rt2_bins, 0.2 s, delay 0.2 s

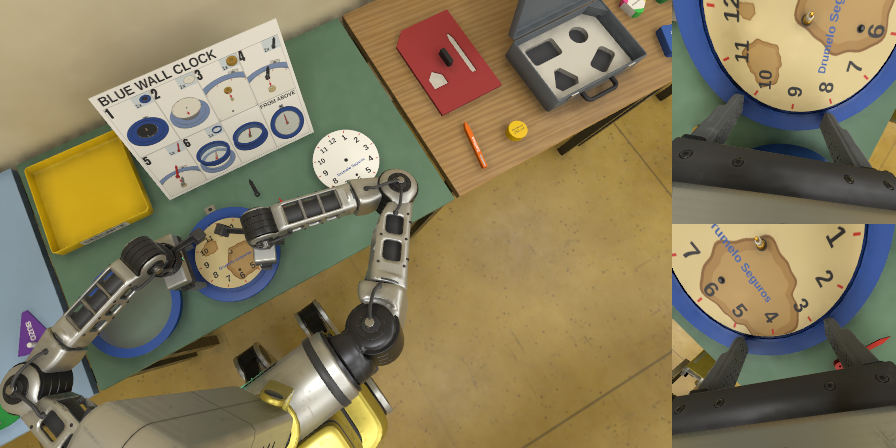R 348 -144 36, 5 9 -99, 88 -47 0, 89. L 409 24 36, -2 -10 -99, -98 20 0, 90. Base. Camera 112 -181 961, 19 -14 -97, -59 -81 0

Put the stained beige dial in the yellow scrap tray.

0 129 129 134 128 128 128 48 128 127 134 128 129 127 47 128 128 128
